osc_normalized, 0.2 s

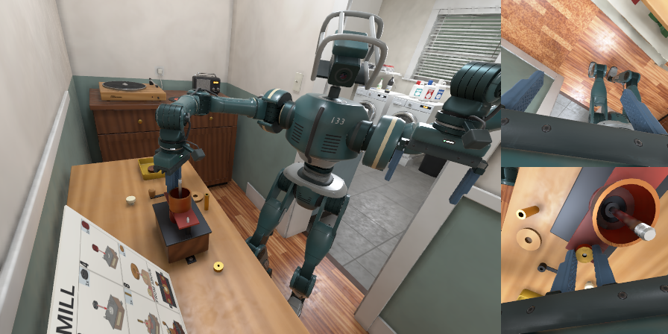R 556 -238 139, -1 -1 -100, 93 37 -1, 23. L 357 312 316, 0 0 -100, 0 -100 0, 110. Base. Camera 913 220 529, -76 -45 -47, -56 82 13

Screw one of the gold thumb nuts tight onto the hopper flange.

[0.000, 0.000, 0.000, -0.010, -0.001, -0.700, 0.75, 0.000, 0.000, 0.000, 0.000, 0.000, 0.000, -1.00, 0.000, 0.000, 0.000]
